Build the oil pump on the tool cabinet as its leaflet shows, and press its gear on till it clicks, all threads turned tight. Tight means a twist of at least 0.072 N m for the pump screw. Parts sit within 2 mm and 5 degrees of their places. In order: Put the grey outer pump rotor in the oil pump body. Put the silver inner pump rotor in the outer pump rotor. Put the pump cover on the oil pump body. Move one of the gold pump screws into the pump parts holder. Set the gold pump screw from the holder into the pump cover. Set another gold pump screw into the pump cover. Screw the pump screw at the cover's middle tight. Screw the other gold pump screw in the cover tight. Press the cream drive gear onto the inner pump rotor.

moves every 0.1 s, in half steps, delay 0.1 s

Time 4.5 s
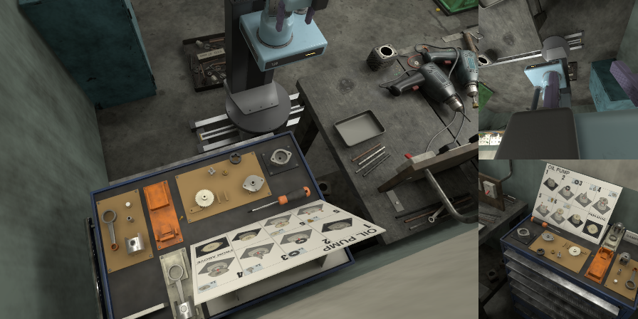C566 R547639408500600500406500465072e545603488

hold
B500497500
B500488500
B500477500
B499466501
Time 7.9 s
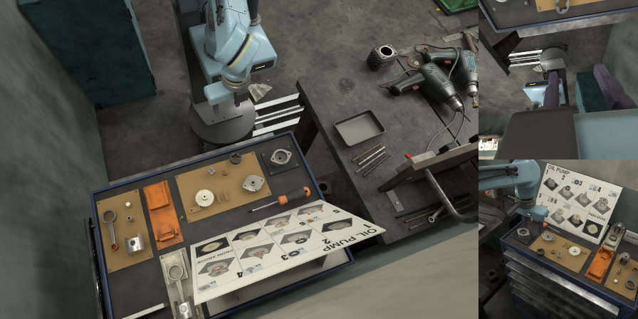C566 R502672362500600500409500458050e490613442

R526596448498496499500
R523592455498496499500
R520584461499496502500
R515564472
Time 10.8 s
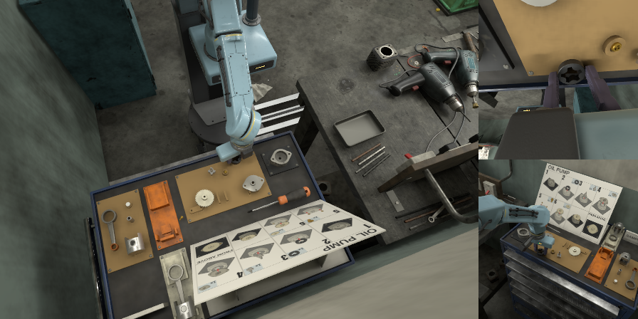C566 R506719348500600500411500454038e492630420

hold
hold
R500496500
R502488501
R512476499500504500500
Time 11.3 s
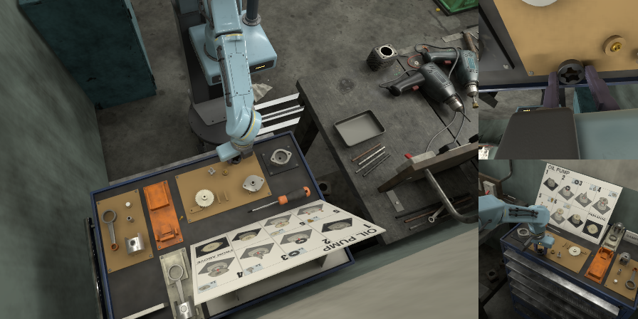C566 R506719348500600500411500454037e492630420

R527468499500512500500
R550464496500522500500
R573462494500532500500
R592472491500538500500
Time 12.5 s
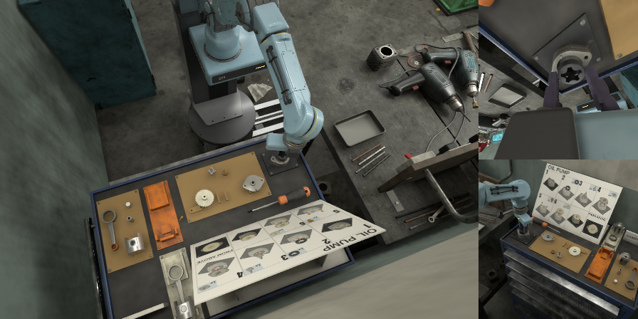C566 R543710345500600500400500508037e516637419

hold
R500500500500498500500
R500502500500494500500
R499506502500492500500
R499508502
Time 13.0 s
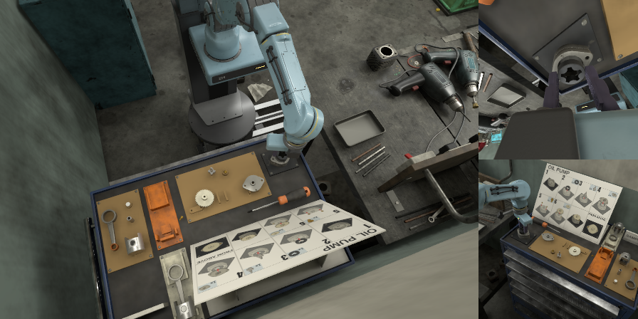C566 R544711345500600500400500505037e515637419

R500508500
R500508500
R500508500
R500508500
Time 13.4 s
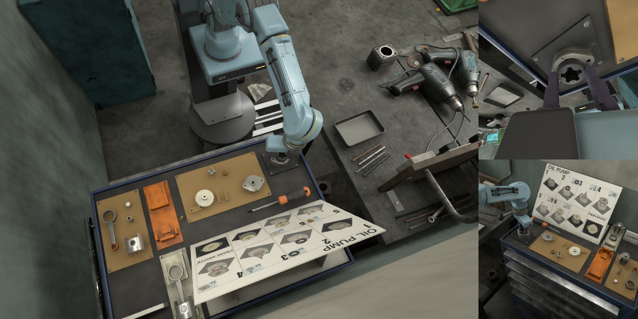C566 R543712345500600500400500504037e515637418

R500508500
hold
hold
hold
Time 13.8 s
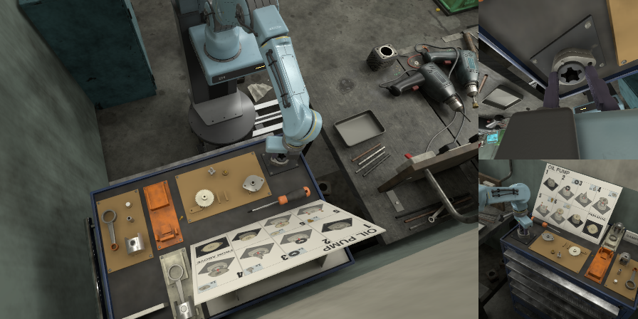C566 R543714345500600500400500504037e515638418

R500500500500500500510
R500500500500500500507
hold
hold
hold
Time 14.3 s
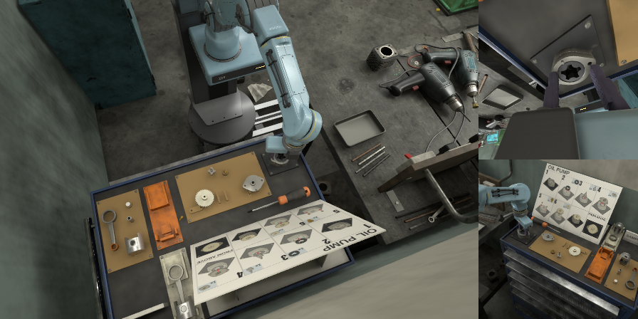C566 R543714345500600500400500504045e515638418

R503500499
R504500500
hold
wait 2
R496494498500502500500
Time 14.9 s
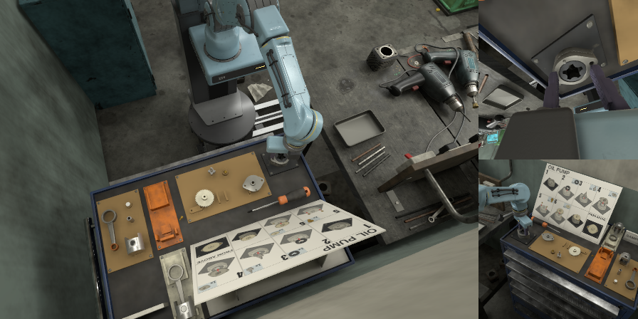C566 R544714345500600500400500504045e516638418

R486484496500504500500
R466470493500506500500
R441458489500510500475
R417456484500516500500
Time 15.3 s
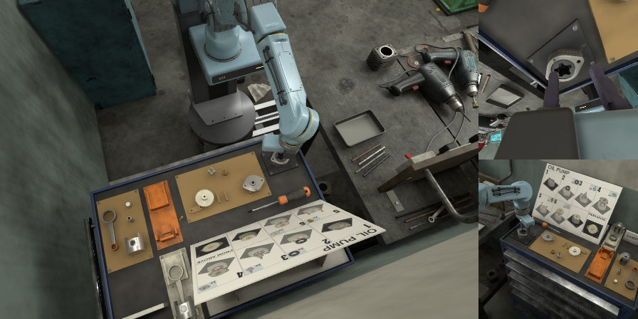C566 R539709344500600500400500508045e514637418

R404464480500520500500
R394474478500522500500
R389484478500522500500
R387494477500522500500
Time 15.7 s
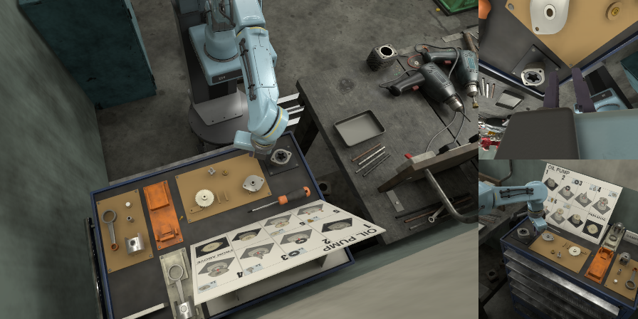C566 R514702339500600500403500525020e502633418

R389502478500522500500
R397512480500522500500e448512483
R408518480500520500500e451518482
R430518486500514500500
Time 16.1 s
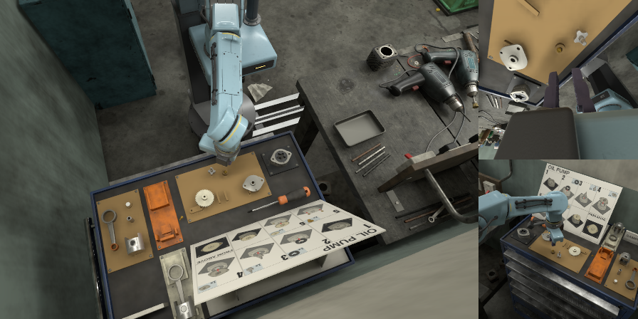C566 R491703334500600500409500540020e491636414

R458516492500508500500
R482506496
hold
hold
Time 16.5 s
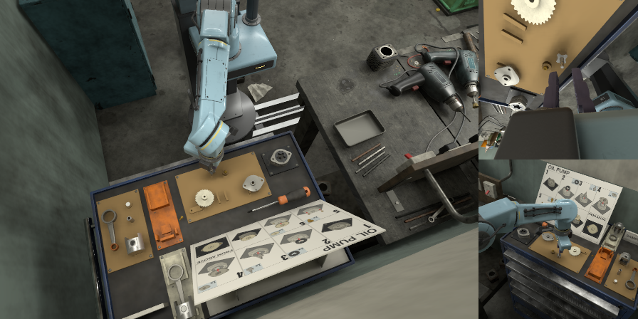C566 R485706333500600500410500544020e488638413

hold
hold
R501508498
R501516498
R501522498
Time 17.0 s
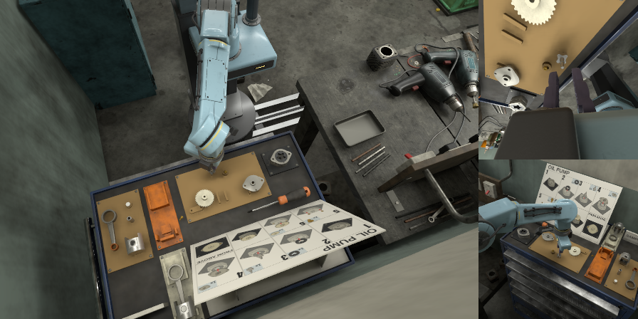C566 R485706333500600500410500544020e488638413

R501524498
R501524498
R500524500
R500518500
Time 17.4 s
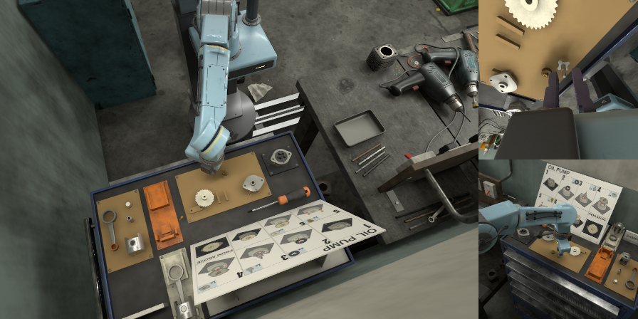C566 R485711332500600500410500544020e488640411

R498512499
R495506502
R494502504
hold
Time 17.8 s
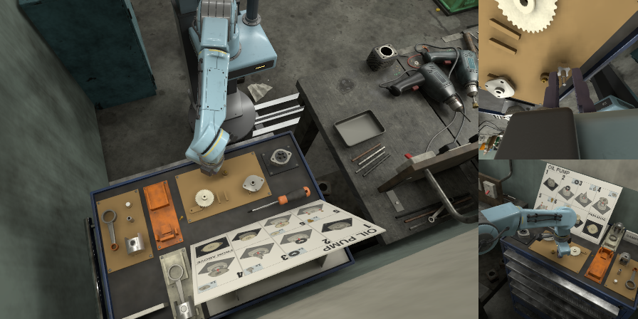C566 R485714332500600500410500544020e488640411

R497500501
R497500501498500499480
R500498500
hold
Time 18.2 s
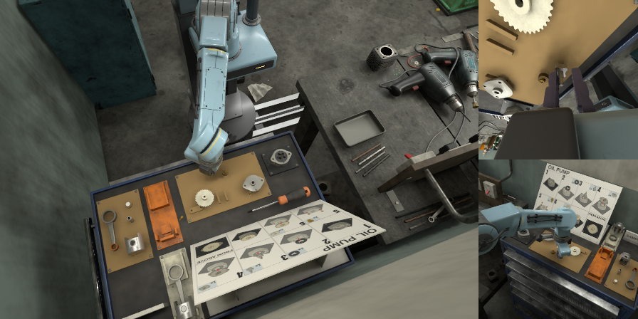C566 R484714333501600500410501544016e488640412

hold
hold
hold
hold
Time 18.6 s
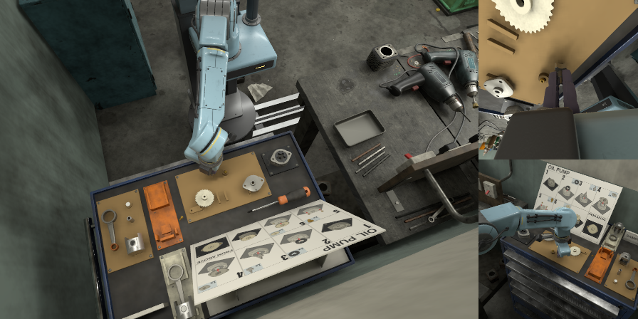C566 R484714333501600499410501544006e488639412

hold
R500496500
R504488502500498500500
R515474505500496500500
R534464507500492500500
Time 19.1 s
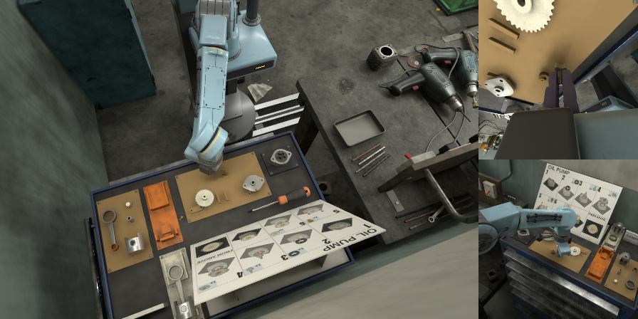C566 R485712333501600499410501543006e488638413

R562462513500486500500
R586462519499480502500
R601470524499478502500
R611480526500476500500
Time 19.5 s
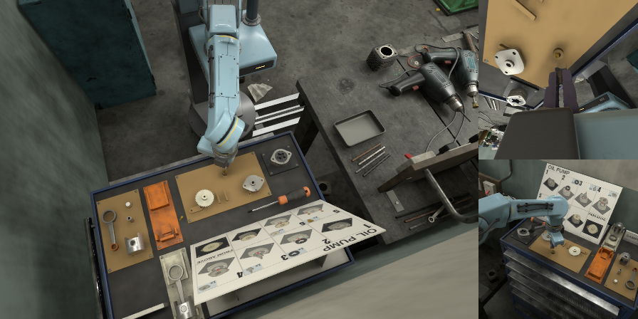C566 R497705336500600499406501534006e494634416

R614492525500474500500
R612500525499474502500
R607510525499476502500
R599516523498478499500
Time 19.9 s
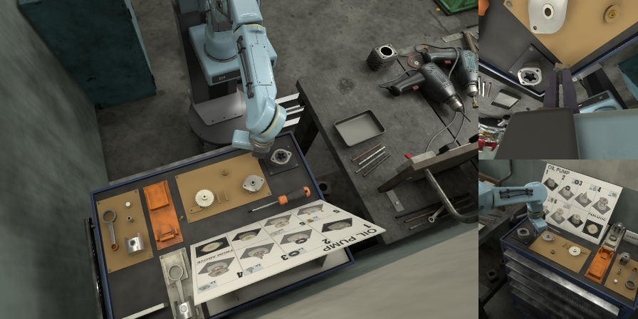C566 R525703342500600498401500513006e507632421

R572518515498484499500
R542514508500490500500
R521508503
hold
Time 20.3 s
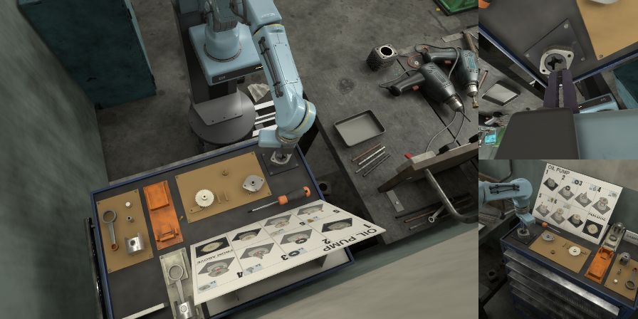C566 R539706345500600498400500502006e512633421

R500500500
hold
hold
R500502500500502500500
R500504500
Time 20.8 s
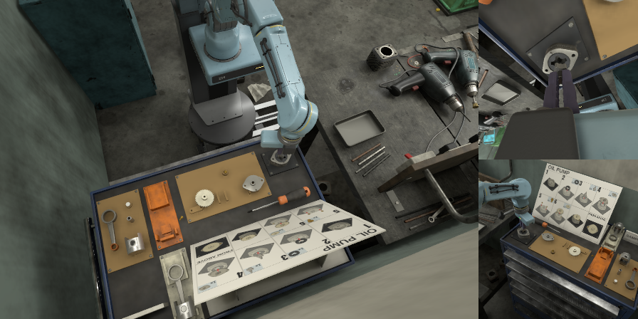C566 R539706345500600498400500502006e512633421

R500506500500502500500
R500508500
R500508500
R500510500
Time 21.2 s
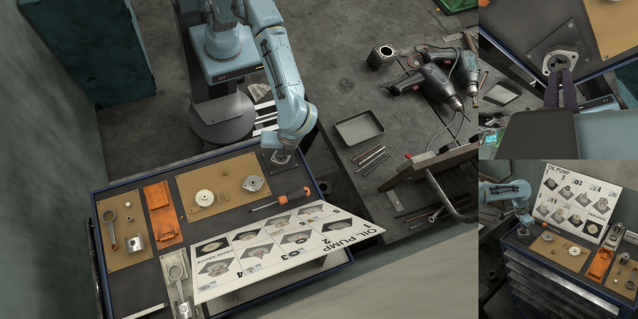C566 R539708345500600498400500503006e512634420

R500510500
R500510500
R500508500
R500508500
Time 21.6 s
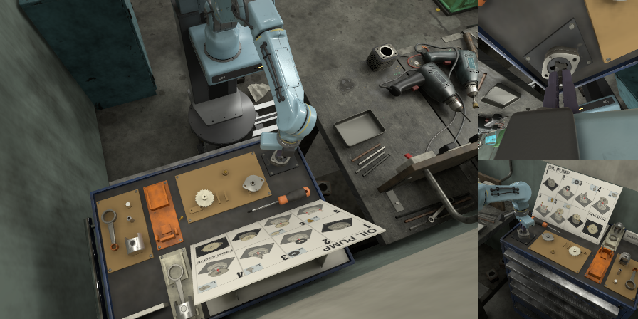C566 R539710345500600498400500503006e512634420

R500510500500504500500
R500510500500506500500
R500508500500506500500
R500508500
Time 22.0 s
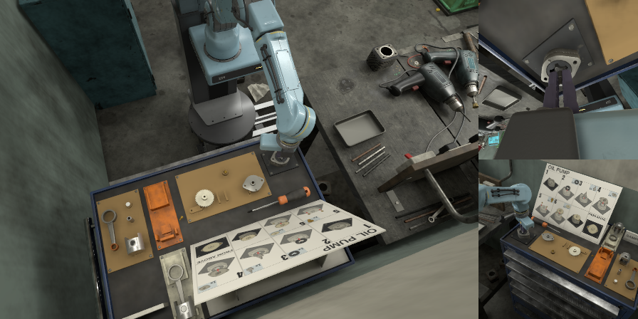C566 R539712345500600498400500506006e513635420

R500504500500502500500
hold
hold
R500502500500500500510
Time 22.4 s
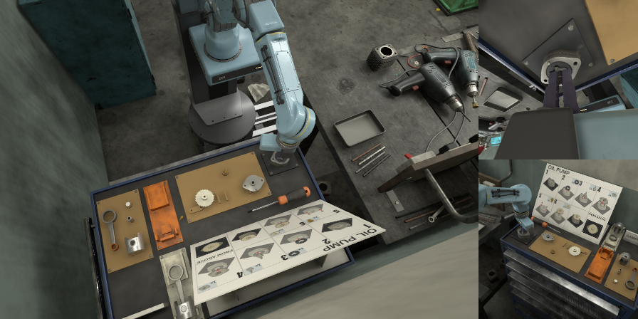C566 R539713345500600498400500508006e513635420

R500502500500500500509
hold
hold
hold
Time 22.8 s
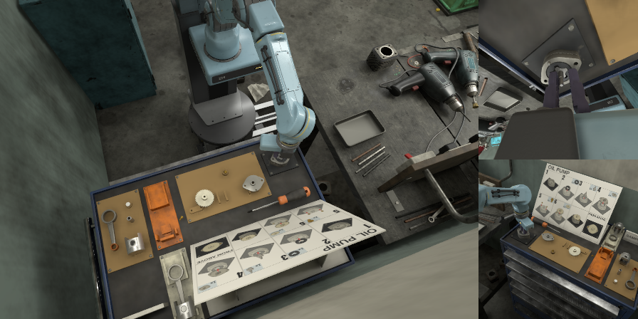C566 R539713345500600498400500508015e513635419

R502498501
R503494499
R503488499
R501476498
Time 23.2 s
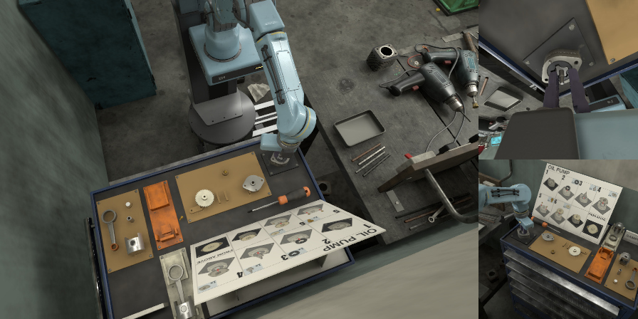C566 R539712345500600498400500508015e513635420

R496460494
R483450484498502499500
R465444466496502500500
R450456451495502502513
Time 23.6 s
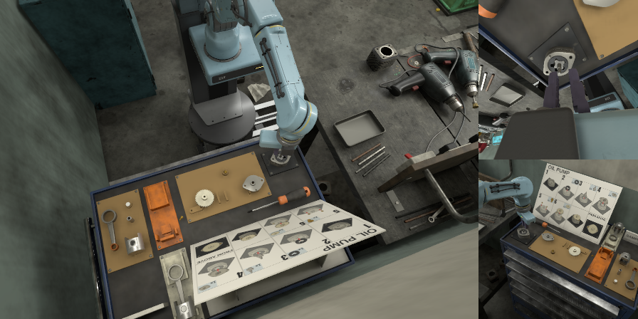C566 R537703342500600497400500508015e512634420

R436480438493502501500
R433512434491502500500
R441540442
R458550457496500500500
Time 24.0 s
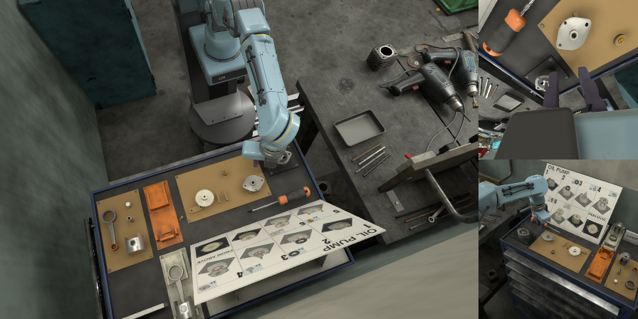C566 R524701329499600491400500510028e507639414

R477544474496500500500
R487526490
R495512496
hold
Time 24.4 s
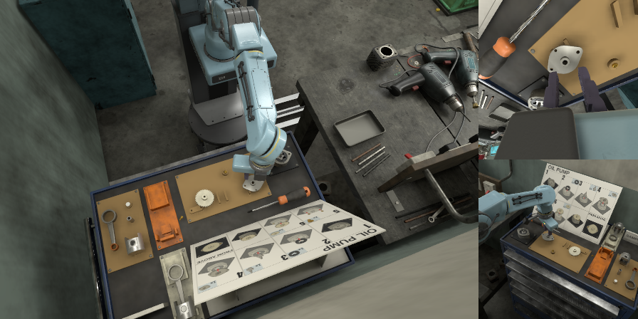C566 R519709324499599490400500510028e504645409

hold
hold
hold
R500510500
R501522498
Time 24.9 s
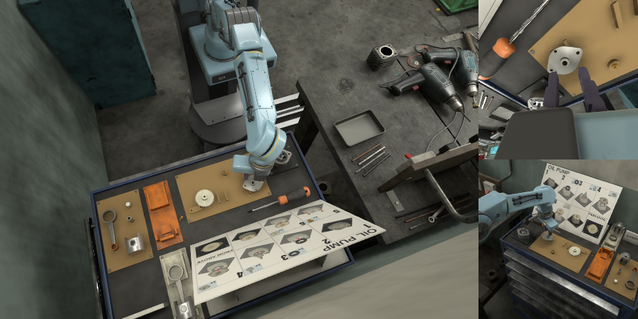C566 R519710324499599489400500510028e504645409

R502530496
R500530496
R499524497
R498516499
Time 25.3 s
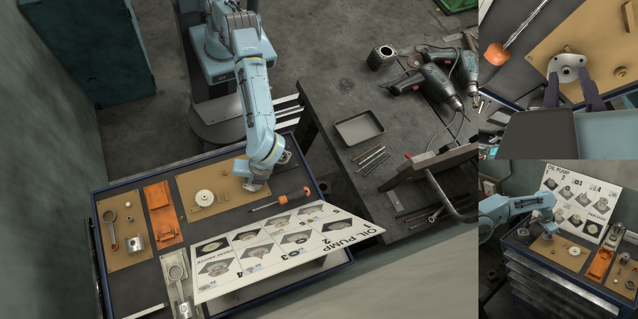C566 R519716323499599489400500510028e504647408

R496506500
R493502501
hold
hold
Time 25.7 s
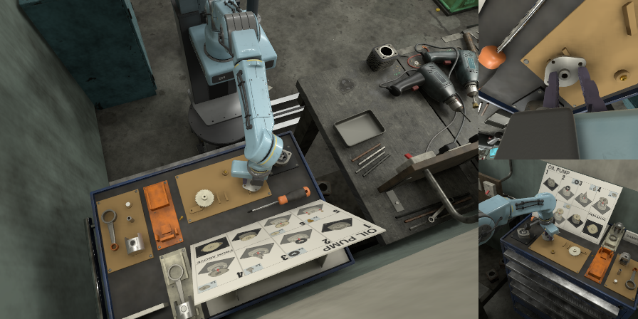C566 R518717324499599489400500510028e504647408

R500500500500502500472
hold
hold
hold
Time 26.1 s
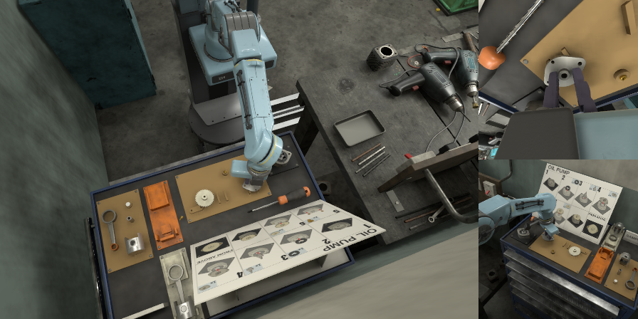C566 R518717324499599489401500511016e504647408

hold
hold
hold
hold
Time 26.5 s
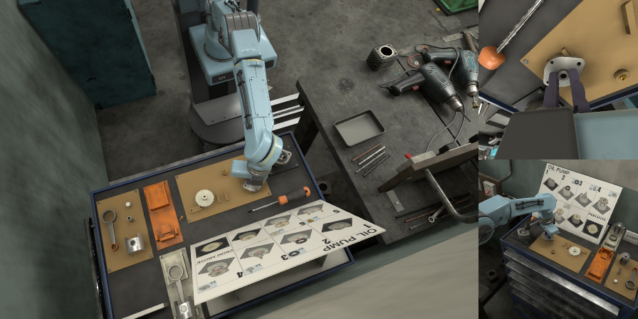C566 R518717324499599489401500511015e504647408

R500494500
R502484501
R511464509
R523448522
R544442544500498500500
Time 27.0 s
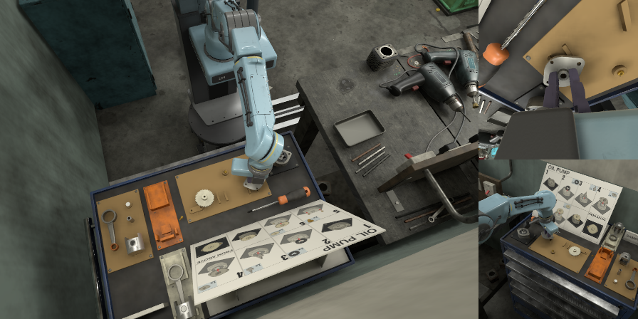C566 R519713324499599489401500511015e504645409

R562444561
R575466572
R575492572
R558508555
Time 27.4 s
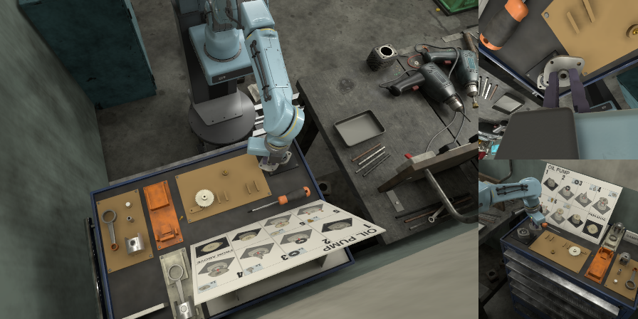C566 R531702337499599489400500510015e510634419

R536512536
R515510516503498499500
R505504504
hold
